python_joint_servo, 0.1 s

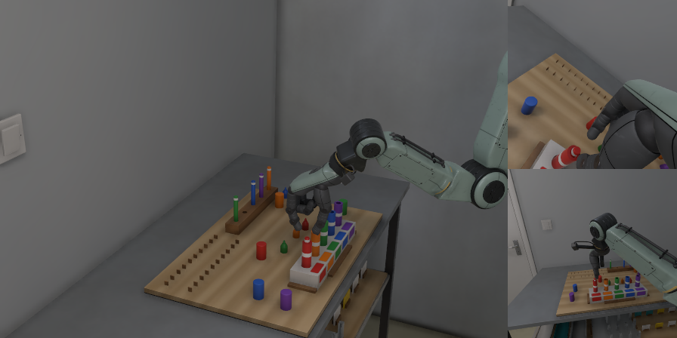R joints -54 8 114 -24 -93 35, 434 373 157, 0 0 -100, 98 20 0, 12, tips 20 34 148, 20 78 150, 8 52 89, -14 48 79. Torso joints 700. Base. Camera -293 1582 899, 54 -74 -39, -81 -59 0
arm.servo_j([-0.946, 0.146, 1.983, -0.422, -1.618, 0.617])
arm.gripper.move(0.012)
arm.move_thumb(0.020, 0.034, 0.148)
arm.move_index(0.020, 0.078, 0.150)
arm.move_middle(0.008, 0.052, 0.089)
arm.move_ring(-0.014, 0.048, 0.079)
torso.move(0.700)
base.move(0.000, 0.000, 0.000)

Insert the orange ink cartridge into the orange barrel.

arm.servo_j([-0.862, 0.165, 2.028, -0.380, -1.650, 0.528])
arm.move_index(0.020, 0.079, 0.150)
arm.move_middle(0.008, 0.053, 0.089)
arm.move_ring(-0.014, 0.049, 0.079)
